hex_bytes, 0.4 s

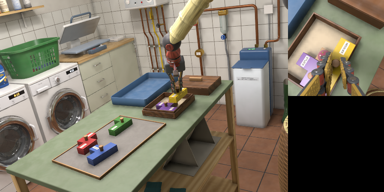R 79 508 1392, 1 91 42, 100 -1 -1, 16. Camera 629, -6 35 93, 98 17 0

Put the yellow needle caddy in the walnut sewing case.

7BE7F98C4800800800FF7
